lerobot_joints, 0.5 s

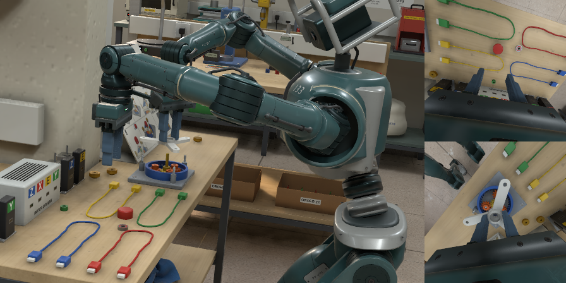R joints 118 2 -108 82 -59 79 -76, 431 59 114, 0 0 -100, 53 85 0, 31. L joints 121 57 -114 89 -74 94 -151, 484 354 132, 0 1 -100, -1 100 1, 49. Torso joints 311. Base. Camera 38 1747 574, 16 -95 -26, -98 -19 9
{"right_j1.pos": 118.4, "right_j2.pos": 1.8, "right_j3.pos": -108.0, "right_j4.pos": 81.9, "right_j5.pos": -58.8, "right_j6.pos": 79.0, "right_j7.pos": -75.7, "right_grip.pos": 28, "left_j1.pos": 121.4, "left_j2.pos": 56.8, "left_j3.pos": -113.7, "left_j4.pos": 88.6, "left_j5.pos": -74.1, "left_j6.pos": 93.7, "left_j7.pos": -150.9, "left_grip.pos": 44, "t1.pos": 311.1, "forward.pos": 0.0, "left.pos": 0.0, "turn_left.pos": 0.0}

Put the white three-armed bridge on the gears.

{"right_j1.pos": 117.0, "right_j2.pos": 1.6, "right_j3.pos": -108.9, "right_j4.pos": 82.6, "right_j5.pos": -60.2, "right_j6.pos": 77.3, "right_j7.pos": -75.0, "right_grip.pos": 0, "left_j1.pos": 121.4, "left_j2.pos": 56.8, "left_j3.pos": -113.6, "left_j4.pos": 88.6, "left_j5.pos": -74.1, "left_j6.pos": 93.6, "left_j7.pos": -150.9, "left_grip.pos": 44, "t1.pos": 311.1, "forward.pos": -0.2, "left.pos": -0.1, "turn_left.pos": 0.0}
